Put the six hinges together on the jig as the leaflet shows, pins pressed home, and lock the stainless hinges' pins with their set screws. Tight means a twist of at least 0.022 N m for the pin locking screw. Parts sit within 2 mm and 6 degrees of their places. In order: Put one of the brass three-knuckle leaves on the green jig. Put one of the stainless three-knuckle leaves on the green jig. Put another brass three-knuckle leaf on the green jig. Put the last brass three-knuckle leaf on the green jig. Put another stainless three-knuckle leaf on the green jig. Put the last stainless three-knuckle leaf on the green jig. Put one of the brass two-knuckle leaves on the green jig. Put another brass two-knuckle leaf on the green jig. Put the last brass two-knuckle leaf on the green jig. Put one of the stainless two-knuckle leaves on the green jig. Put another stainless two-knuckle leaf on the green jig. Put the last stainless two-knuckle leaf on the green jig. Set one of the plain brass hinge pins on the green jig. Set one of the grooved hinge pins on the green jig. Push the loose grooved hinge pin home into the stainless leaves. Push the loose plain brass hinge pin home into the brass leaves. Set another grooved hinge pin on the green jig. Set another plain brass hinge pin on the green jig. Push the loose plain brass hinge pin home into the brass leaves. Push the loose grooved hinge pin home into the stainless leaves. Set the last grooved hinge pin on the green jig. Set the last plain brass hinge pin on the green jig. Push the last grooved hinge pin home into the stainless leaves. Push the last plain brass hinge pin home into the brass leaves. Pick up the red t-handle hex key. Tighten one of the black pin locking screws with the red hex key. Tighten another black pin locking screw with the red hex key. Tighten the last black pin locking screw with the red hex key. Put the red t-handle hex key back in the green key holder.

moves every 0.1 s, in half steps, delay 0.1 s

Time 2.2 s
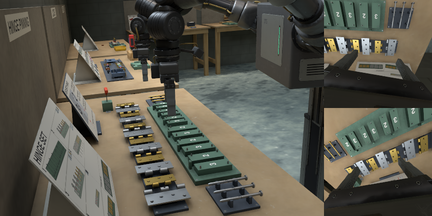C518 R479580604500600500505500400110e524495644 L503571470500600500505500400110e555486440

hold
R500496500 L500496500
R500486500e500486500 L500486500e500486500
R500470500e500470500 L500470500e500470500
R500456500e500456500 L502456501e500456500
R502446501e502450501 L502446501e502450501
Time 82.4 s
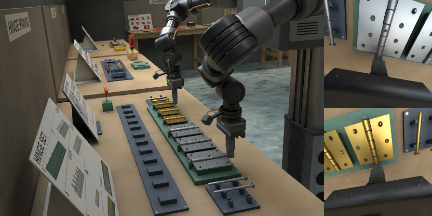C518 R510622641501600500477500597000e519514687 L548622493501600501477500597000e536526438

R495494496 L497488497
R504484502 L508474492
R495468515 L504466462e511460470
R481458533 L497468427e547452427
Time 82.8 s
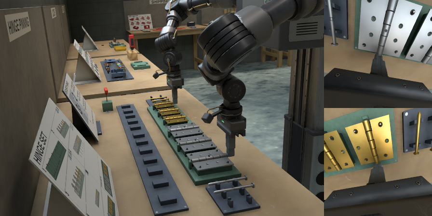C518 R510621641501600500477500597000e519514688 L548620492500600500477500597000e535524438

R461466553 L490478397e584454399
R449482567499500502522 L486490382500500500522e605462395
R439496574 L482498376e608464408
R437500573 L481498380
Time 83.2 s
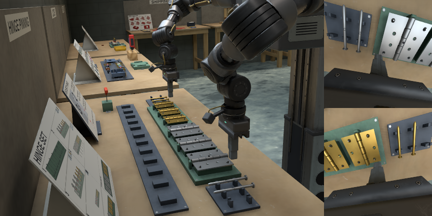C518 R503615650500600500477500597000e525508694 L547615474500600500477500597000e549515420

R447504562 L484498392
R462506547 L486500408
R480512526 L492512440
R493516510 L496520470
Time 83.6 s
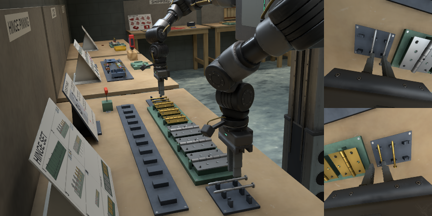C518 R493616662500600499477501597022e527507696 L543615453500600500477500597022e567510408

R498514504 L500516491
hold
L499500502
hold
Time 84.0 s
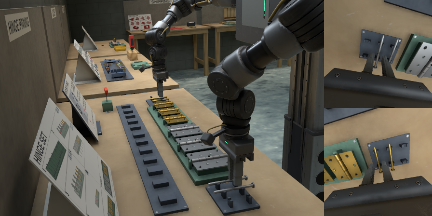C518 R492618664500600499477501597022e527509696 L543618448500600500477500597022e570511407

hold
hold
hold
hold
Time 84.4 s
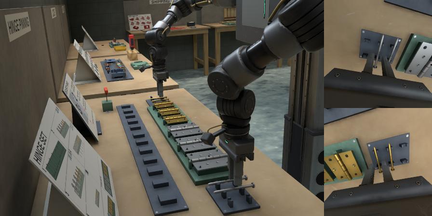C518 R492618664500600499477500597022e527509696 L543618449500600500477500597022e570511407

R500500500
hold
R500508500 L500508500
R498522499 L499524502
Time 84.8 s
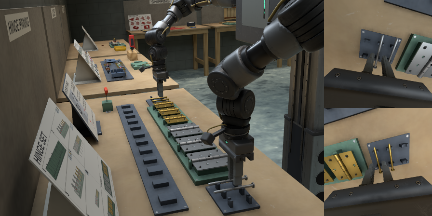C518 R492618664500600499477500597022e527509696 L543618449500600500477500597022e570511407

R498534499 L499534502
R498538499 L500536500
R500528500 L500528500
R500514500
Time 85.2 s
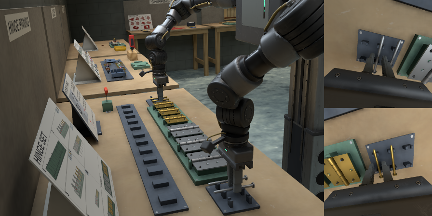C518 R491624664500600499477500597022e525512694 L543624449500600500477500597022e568515408

hold
hold
R500500500500500500478 L500500500500500500478
hold
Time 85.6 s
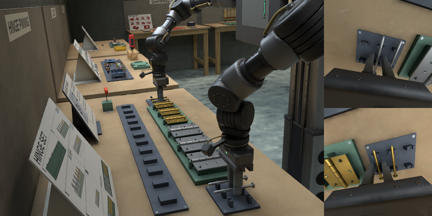C518 R492625664500600499477500597022e525513693 L543625449500600500477500597022e568516409

hold
hold
hold
hold
R500480500e499484502 L500482500
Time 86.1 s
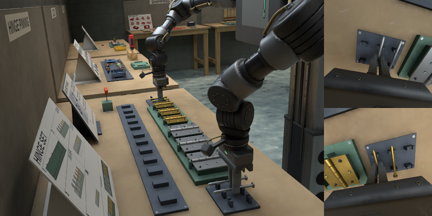C518 R491625664500600499477500597005e525513693 L543625449500600500477500597007e568516409

R502460495 L502464505
R518450469 L505452533
R537456440 L509456563e457484518
R549472414 L513470591
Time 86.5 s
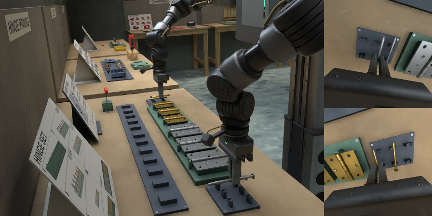C518 R494618660499600499477500597005e526509695 L543618453500600500477500597007e568513408

R550488402 L512488606
R552500396501500498500e452514455 L512498612
R556502393e443514442 L513502615
R559500397 L515500614
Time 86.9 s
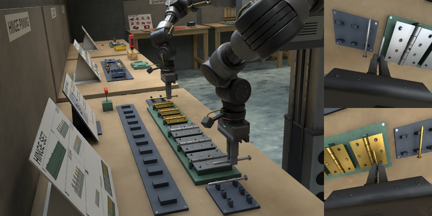C518 R504616641500600500477500597005e520510690 L546616474500600500477500597007e552515418

R559498397 L516500612
R557500394 L517498615
R555500395 L515500614e414524637
R554500397 L514500611e426518644
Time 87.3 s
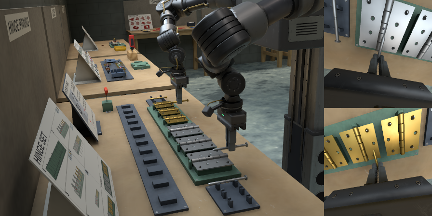C518 R515616620500600500477500597005e508515675 L549616497500600500477500597007e533522440

R556500398 L514500611
R556500398 L515500609
R554502402 L516502603e461494644
R542510425 L513510580e475492611
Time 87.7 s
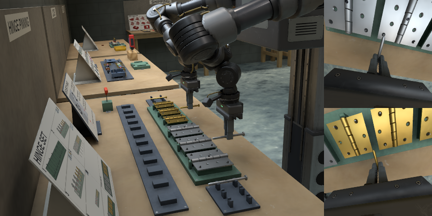C518 R526616599500600500477500597005e497521650 L552616519500600500477500597007e520526469

R528522451 L506520551e493506567
R512532477 L503528523
R504532491 L501530507
R501522498 L500520500
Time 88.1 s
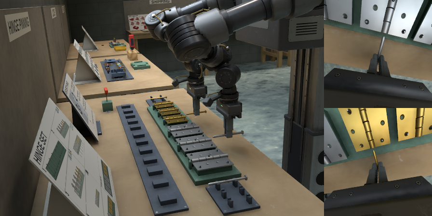C518 R531621590500600500477500597005e495527634 L553620528500600500477500597007e517527484

hold
hold
hold
hold
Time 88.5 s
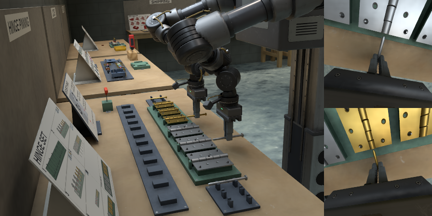C518 R531623590500600500477500597005e496530635 L553622528500600500477500597007e518529484

hold
R495498498 L494498499
R490496498 L488498497
R486496496 L484498497
R486498496 L485500495
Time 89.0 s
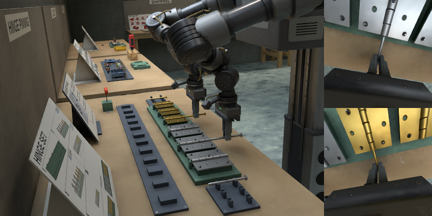C518 R530622590500600500477500597005e496529635 L552622527500600500477500597007e518528483

R490500498e496490498 L488500497
hold
hold
hold
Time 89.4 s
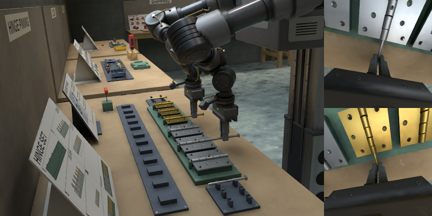C518 R528622590500600500477500597005e496528635 L550622527500600500477500597007e518528481

R495498498 L492500499
R488498497 L480500496
R480498496 L469500491
R476500494 L465498491
R478500495 L466498492
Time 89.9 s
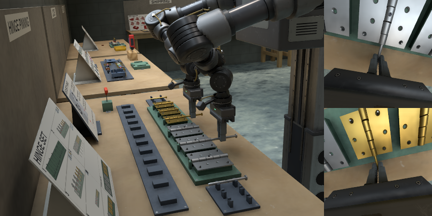C518 R526622589500600500477500597005e495527635 L546622526500600500477500597007e518527479

R482500496 L474498495
R490498498499498502500 L485500495
R496498498499498502517 L495500498499500502515
hold
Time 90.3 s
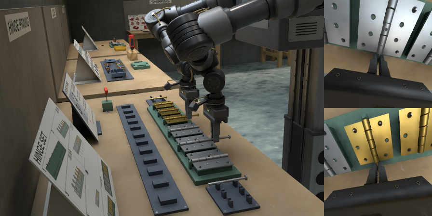C518 R522622588500600500477500597005e495526636 L541622525500600500477500597007e518525475

L502498501500500500500
hold
L500500500
hold
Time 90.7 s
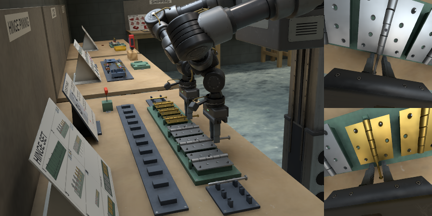C518 R522622588499600500477500597022e495526636 L541622525500600500477500597022e518525475

R502500501 L504500500
R514500504 L518500504
R531500509 L537500510
R552500512 L559500515
R563502515 L573500519e499522552
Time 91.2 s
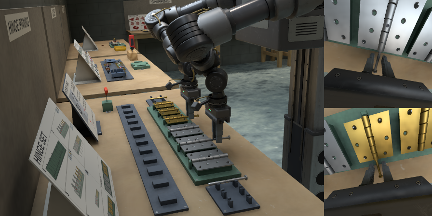C518 R525622589499600500477500597022e495527636 L544622525500600500477500597022e518526477

R557502514 L567500516e500520555
R543500510 L553500513
R524500506 L530500507
R508500501501500498500
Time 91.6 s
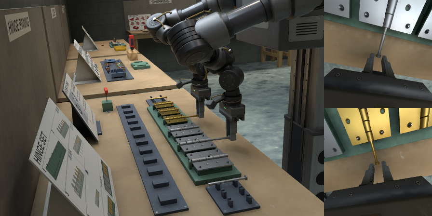C518 R536622591499600500477500597022e496531633 L557622529500600500477500597022e518530487

hold
hold
hold
R500500500500500500478 L500500500500500500478
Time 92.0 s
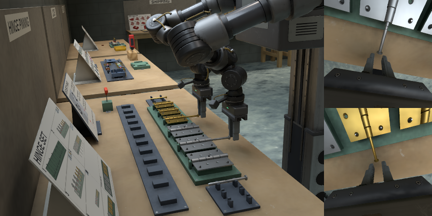C518 R537622592500600500477500597022e497531633 L558622529500600500477500597022e518531488

hold
L500500500
hold
hold
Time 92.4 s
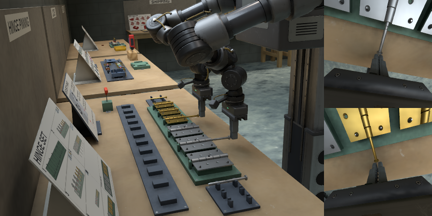C518 R537622592500600500477500597000e497531633 L558622529500600500477500597000e519531488

hold
R492498499 L490500498
R483498495 L478500495
R466500492 L461500489
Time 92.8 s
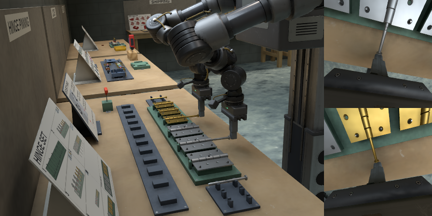C518 R536622591500600500477500597000e497531633 L557622529500600500477500597000e518531488

R458500490 L451500487
R447500487 L443500486
R443502486 L430500485
R441502485 L435502484
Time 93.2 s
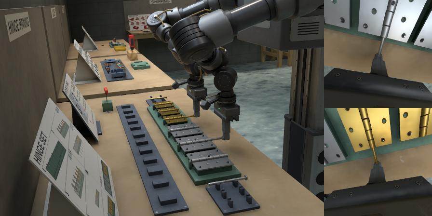C518 R530622590501600500476500597000e496529635 L550622527501600500477500597000e518528481

R450502489 L443502486
R458502490 L455502489
R468502493 L465500491
R478502495 L475500493
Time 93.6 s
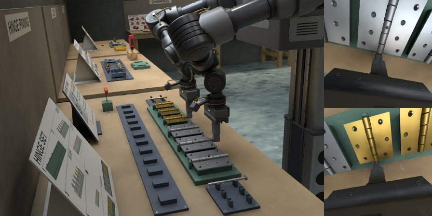C518 R523622588501600500476500597000e496527637 L541622525501600500477500597000e518525475

hold
hold
R498488499e496488494 L496496498
R506474507e493476497 L505488498
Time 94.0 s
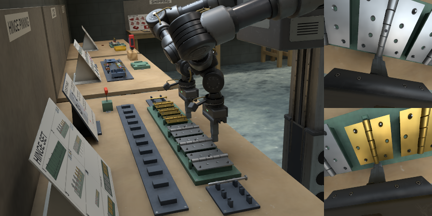C518 R522622588501600500476500597000e496526637 L541622525501600500477500597000e518525474

R496466538 L509470484
R480466570 L509458465
R468478597 L506468441e507466440
R461490609500500500522 L502486420500500500522e521474413
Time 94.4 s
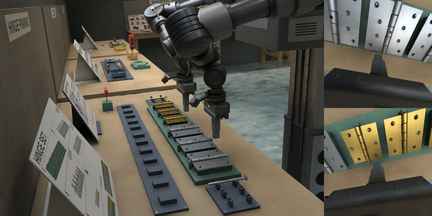C518 R519616597500600500477500597000e495520644 L541616520500600500477500597000e518521472

R457498612 L499498408
R454500611 L497500403500500500500
R454500611 L498500401
R455498613 L500498402
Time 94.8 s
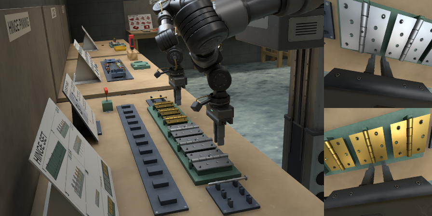C518 R511615620501600500477500597022e505515669 L541615502500600500477500597022e523517453

R457498612e563474585 L502498407
R456498614e560472572 L499498408
R455500611e558476563 L497500407e583496405
R455500611e554484552 L496500404
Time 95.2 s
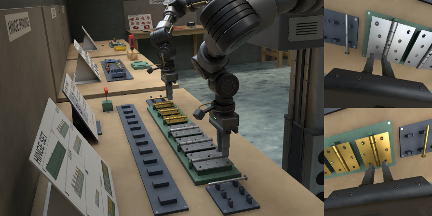C518 R502615642501600500477500597022e517510687 L541615483500600500477500597022e536514433

R455498611e547484542 L499500403
R455498611 L499498408
R459500602 L500502426
R466504588 L499506447
